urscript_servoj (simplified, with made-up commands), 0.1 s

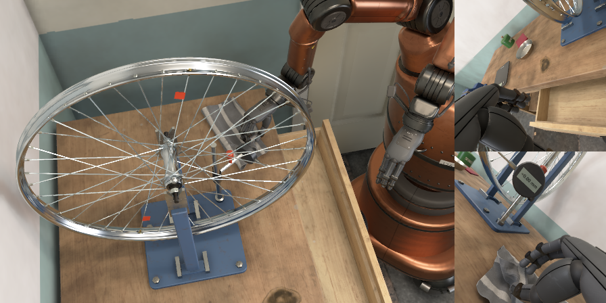R joints 15 50 -38 126 153 71 -156, 440 -412 918, 47 1 -88, 82 -39 43, 21, tips 13 22 104, 20 56 105, 6 56 105, -8 34 56. L joints -87 53 -65 121 41 13 -3, 428 -42 1090, 0 0 -100, -100 0 0, 81, tips 13 10 103, 18 -89 104, 3 -89 105, -11 -90 102. Torso joints 197. Camera 1194 105 2245, -43 -35 -83, -57 82 -5
right: servoj([0.2545, 0.8813, -0.6653, 2.1927, 2.6769, 1.2436, -2.7263])
right: rq_move(189)
right: set_thumb([0.013, 0.022, 0.104])
right: set_index([0.020, 0.056, 0.105])
right: set_middle([0.006, 0.056, 0.105])
right: set_ring([-0.008, 0.034, 0.056])
left: servoj([-1.5224, 0.9190, -1.1380, 2.1154, 0.7224, 0.2276, -0.0530])
left: rq_move(0)
left: set_thumb([0.013, 0.010, 0.103])
left: set_index([0.018, -0.089, 0.104])
left: set_middle([0.003, -0.089, 0.105])
left: set_ring([-0.011, -0.090, 0.102])
set_torso([0.197])

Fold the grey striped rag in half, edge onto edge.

right: servoj([0.1966, 0.7900, -0.7127, 2.2393, 2.6335, 1.1204, -2.7141])
right: rq_move(190)
right: set_thumb([0.012, 0.023, 0.104])
right: set_index([0.020, 0.057, 0.105])
right: set_ring([-0.008, 0.033, 0.056])
left: servoj([-1.5215, 0.9185, -1.1374, 2.1155, 0.7224, 0.2271, -0.0535])
